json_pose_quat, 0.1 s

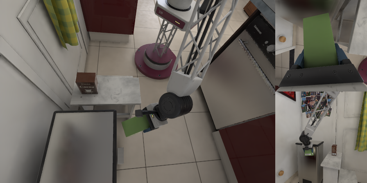R 918 396 617, 38 -25 -89, -47 -88 4, 68. Camera 1107 407 1179, -45 -21 -87, -64 75 15
{"arm": {"position": [0.918, 0.396, 0.617], "rotation": [0.078, 0.944, -0.233, 0.221], "gripper": 0.068}}

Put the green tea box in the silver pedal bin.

{"arm": {"position": [0.942, 0.415, 0.618], "rotation": [0.102, 0.915, -0.305, 0.241], "gripper": 0.065}}
